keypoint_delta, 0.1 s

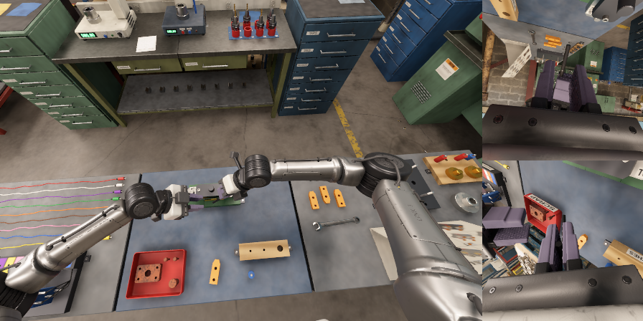R -62 591 183, -62 77 -12, 71 62 33, 6. L -147 590 146, 69 71 13, -19 0 98, 22. Base. Camera 1691, 0 89 46, 100 0 0

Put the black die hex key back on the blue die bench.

R510506495490487502481483491 L521499504500500500500500500 B500500500
